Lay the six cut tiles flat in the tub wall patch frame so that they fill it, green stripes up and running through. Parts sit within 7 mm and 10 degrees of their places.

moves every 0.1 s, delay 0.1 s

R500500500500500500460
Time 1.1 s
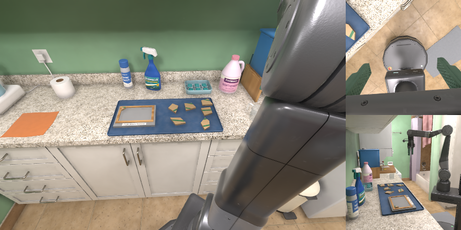C541 R587569355500600500584500445110e533506280

R499501501500501500460
R497503502500504500460
R492509506500510500463
R486517513500518500500
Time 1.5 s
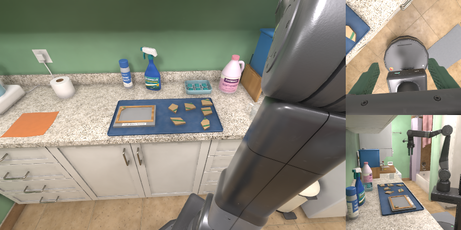C541 R585571356500600500579500439070e533506281

R481525519500525500500
R477531522500530500500
R475534523500532500500
R475535523501533500500
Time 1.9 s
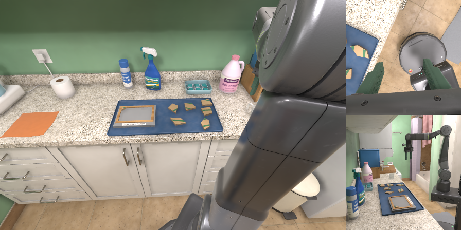C541 R576584366500600499546499411065e534507286

R476535523501534500500
R476535523501534500500
R475536524501533500500
R475535523500533501500
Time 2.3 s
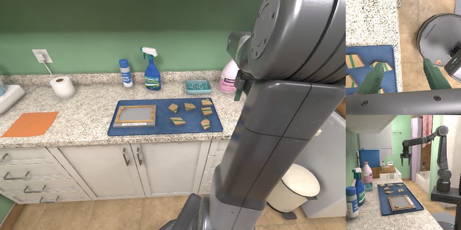C541 R565600377501600500496500400065e535508296

R475535523500533501500
R476535523501533500500
R475535523501534500500
R475535523501534500500
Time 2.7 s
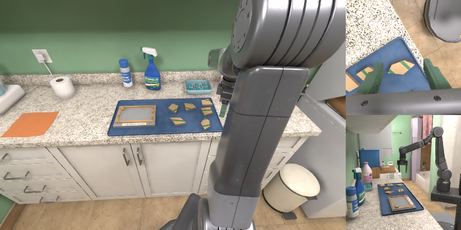C541 R553618388500600499442500418065e534511310

R476535523501533500500
R477534522501531500500
R481531518500526500500
R486526512500520501500
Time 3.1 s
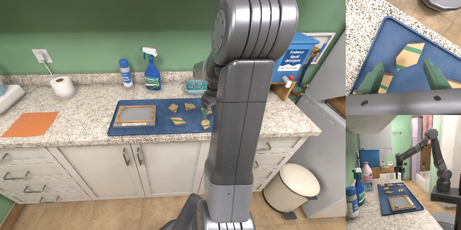C542 R544631397501600499415500447065e530517324

R492517507501512501500
R497509502501505500500
R500503500
hold
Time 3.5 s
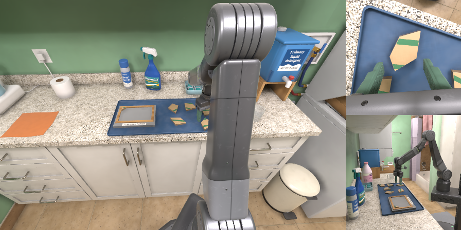C542 R542637399500600500410500457065e529519329

hold
R500499498
hold
hold
R500498497
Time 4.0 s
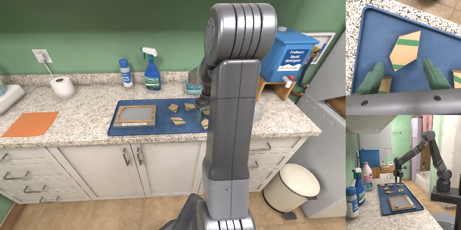C542 R542637399500600500410500457065e529519329

hold
hold
hold
R501505499
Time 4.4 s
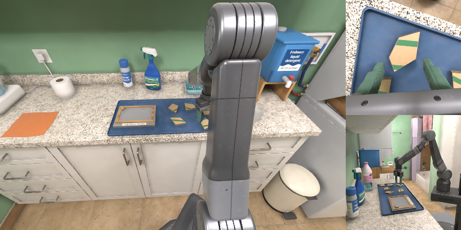C542 R542637398500600500410500457065e529519328

R500510499
R500510499
R500508499
R500505499
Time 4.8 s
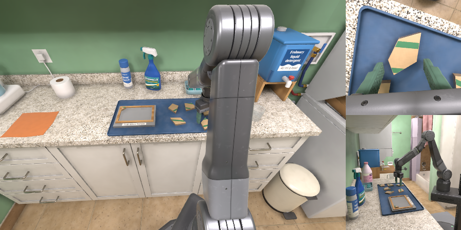C542 R542640398500600500410500457065e529520331

R500502499500500500460
R500500499500500500460
R501499499501500500460
hold
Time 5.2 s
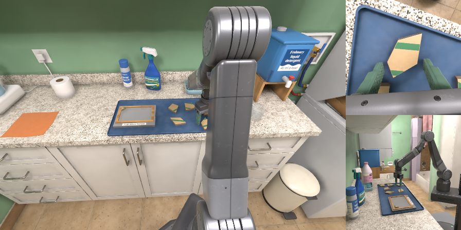C542 R542642399500600500410500457065e529520331

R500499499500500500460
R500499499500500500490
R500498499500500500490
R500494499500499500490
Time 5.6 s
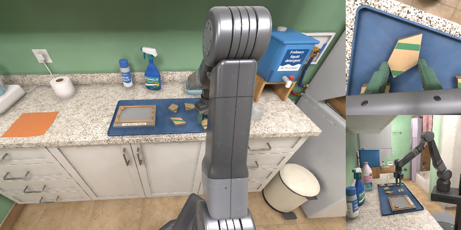C542 R542641398500600500410500457047e529520331

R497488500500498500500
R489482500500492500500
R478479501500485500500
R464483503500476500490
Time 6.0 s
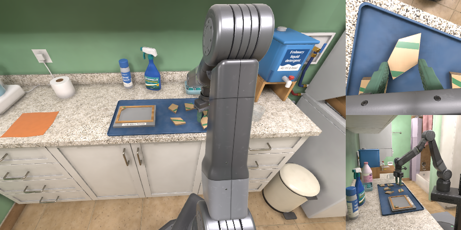C542 R538636399500600500414500449049e527518327

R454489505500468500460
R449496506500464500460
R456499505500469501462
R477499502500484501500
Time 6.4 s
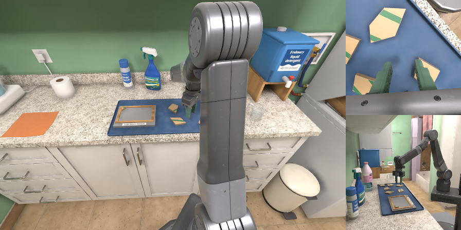C542 R518632402501600500448500415015e519519327

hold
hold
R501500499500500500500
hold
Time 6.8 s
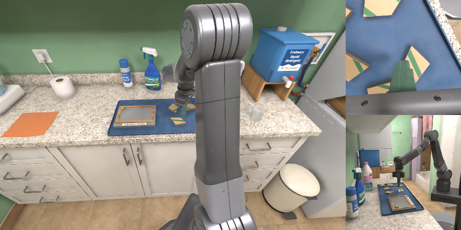C542 R515632402500600500455500411000e519519327

hold
R502499498500498500540
R504499497500494500540
R509499496500486500540
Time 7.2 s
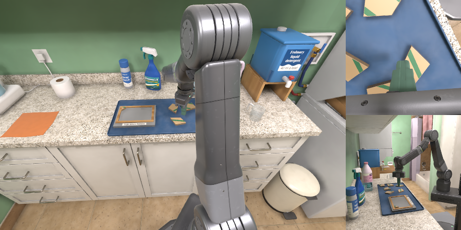C542 R515632402500600500457500409000e519519327

R513499494500479500540
R517500492500472500540
R520500491500468500533
R521499491500466500500
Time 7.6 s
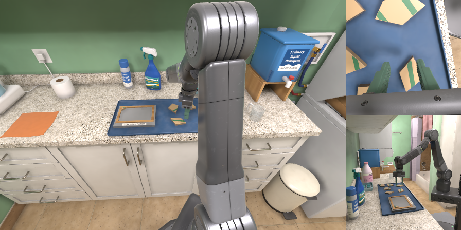C542 R521632399500600500492500400061e522518325

R520499490500466500500
R520499491500466500500
R521499491500466500500
R520500491500467500500
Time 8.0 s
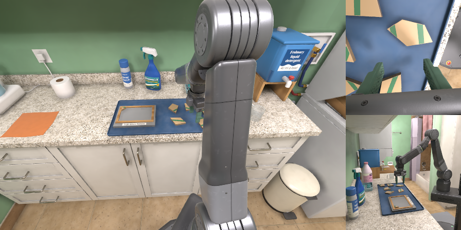C542 R530632396500600500543500410065e526516322

R518501491500469500500
R514505492500476500500
R510509495500483500500
R506510498500491500500
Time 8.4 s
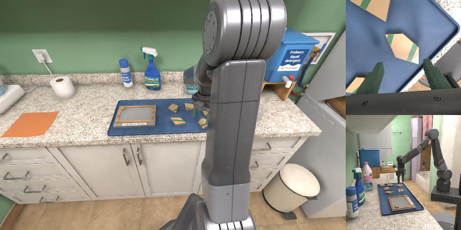C541 R537634393500600500576500435065e528516322

R502509498500497500500
R500505498
R500501499
hold
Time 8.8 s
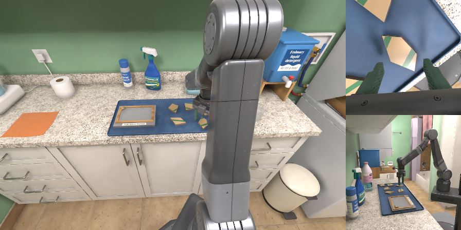C542 R538637392500600500579500439065e528517324

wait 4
R501500500
hold
hold
hold
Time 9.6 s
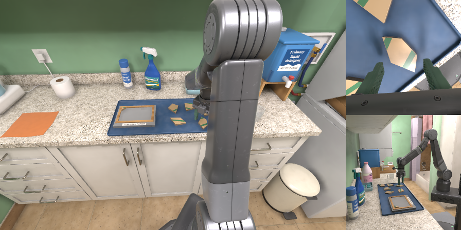C542 R538637393500600500579500439065e528517324

R500503498
R500508498
R500509498
R500507499
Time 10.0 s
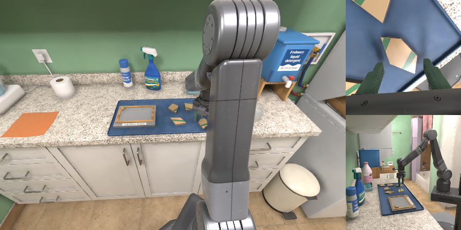C542 R538640392500600500579500439065e528518326

R500504499
R500502499500500500460
R500500499500500500460
R501499499500500500460
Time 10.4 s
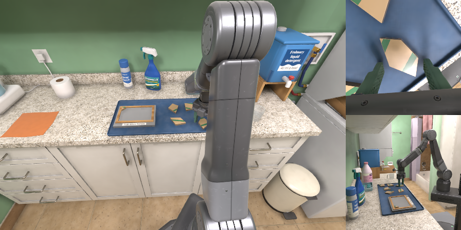C542 R538641392500600500579500439065e528518327

R501499499
hold
hold
hold
R500500499500500500460
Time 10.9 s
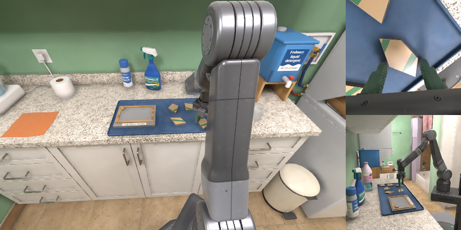C542 R538641392500600500579500439047e528518327

R500500499500500500490
R500500499500500500490
R500499499500500500490
R499494499
R498487500500498500500
R490481502501492500500
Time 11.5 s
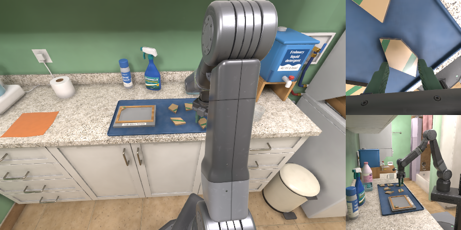C542 R537638393500600500581500441047e528517325

R480479504501485500500
R467483507500477500500
R458490511500470500500
R453496512500466500500
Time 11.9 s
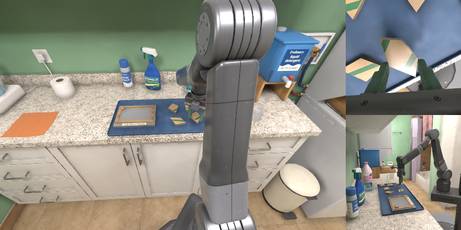C542 R522632397500600500597500476047e523517323

R451498512500464500500
R451499513500464500500
R451499512500464500500
R451499512500464501500
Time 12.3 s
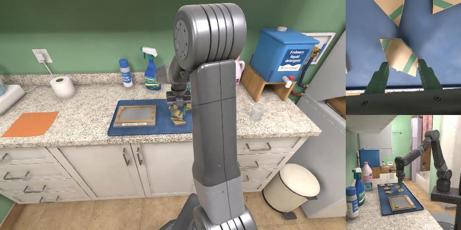C542 R499632403501600500595499531047e513520327

R451499512500464501500
R451500513500465501500
R451499513500465501500
R452499513501464500500
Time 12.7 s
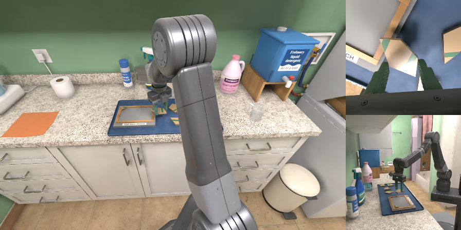C542 R478632409500600500565500576047e503526332

R452499512501464500500
R451499512500464501500
R451499512500464501500
R453500512500465500500
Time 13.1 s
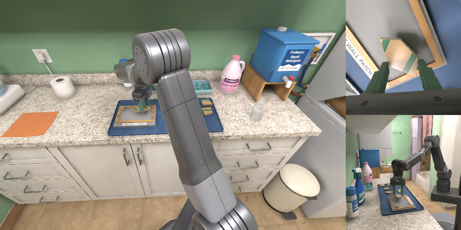C542 R458632414500600500521500598047e492534337

R456500511500468500500
R466501509500475501500
R477503506501483501500
R489504503501491501500
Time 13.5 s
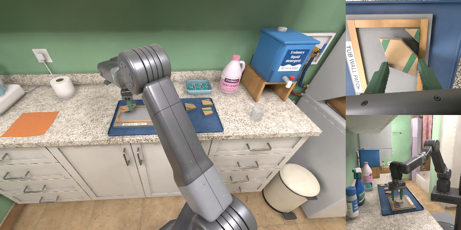C542 R443633418500600500482500598047e483542341

R496504500
R500502499500499500500
hold
hold
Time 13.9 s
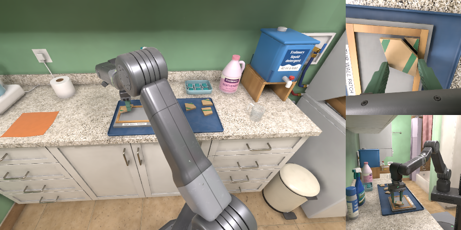C542 R442634419500600500479500598047e482543341

R500502499500501500500
R500505500
R500506500
R500506499
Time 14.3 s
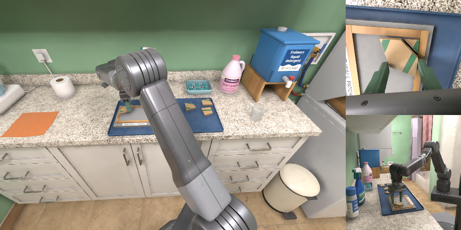C542 R442636419500600500480500598047e482544342

R501505499
R501504499
R501502499
R500501499500500500510
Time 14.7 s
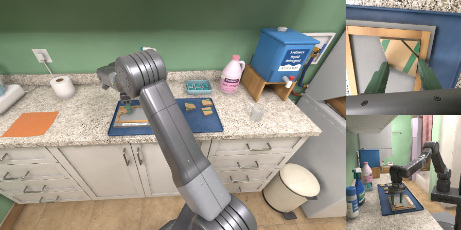C542 R442638419500600500480500598047e481544342

R500501499500500500507
hold
hold
hold
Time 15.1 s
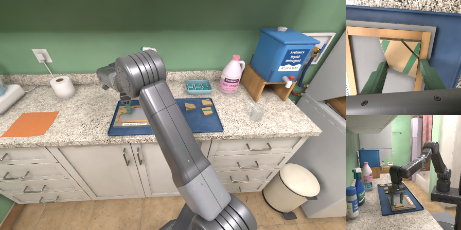C542 R441639419500600500480500598054e481545342

R502494499500501500500
R504490499500502500511
R512487496500506500500
R523487493500511500500
